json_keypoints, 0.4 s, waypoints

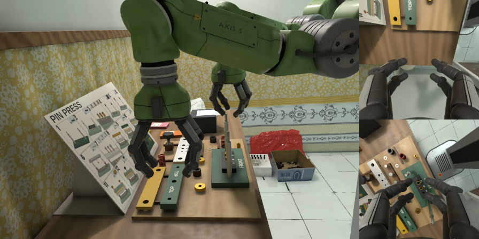R 356 -39 187, -6 -18 -98, -90 44 -3, 25, tips 18 -21 147, 18 20 146, -18 20 147, -18 -20 147. L 485 323 195, 0 0 -100, -100 0 0, 50, tips 18 33 147, 18 -33 146, -18 -33 146, -18 33 146. Base. Camera 393 753 420, 14 -94 -31, -99 -12 -9
{"right": {"points": [363.5, -16.7, 305.2, 376.5, -48.3, 188.0, 336.3, -28.9, 186.8], "thumb": [18.4, -20.5, 146.8], "index": [18.4, 20.2, 146.5], "middle": [-18.4, 20.2, 146.6], "ring": [-18.4, -20.2, 146.7]}, "left": {"points": [485.4, 322.6, 315.1, 450.4, 322.5, 195.2, 519.9, 322.6, 195.0], "thumb": [18.4, 32.7, 146.6], "index": [18.4, -32.8, 146.4], "middle": [-18.4, -32.7, 146.4], "ring": [-18.4, 33.1, 146.1]}, "base": [0.0, 0.0, 0.000]}

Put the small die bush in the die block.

{"right": {"points": [337.3, -104.3, 301.3, 355.3, -133.3, 184.1, 311.5, -124.6, 183.7], "thumb": [18.4, -20.6, 146.8], "index": [18.4, 20.3, 146.4], "middle": [-18.4, 19.9, 146.1], "ring": [-18.4, -19.7, 146.3]}, "left": {"points": [484.7, 321.4, 315.9, 449.8, 321.5, 195.9, 519.5, 321.6, 195.9], "thumb": [18.4, 32.5, 146.6], "index": [18.4, -32.9, 146.4], "middle": [-18.4, -32.8, 146.4], "ring": [-18.4, 33.2, 146.1]}, "base": [0.1, 0.0, 0.000]}
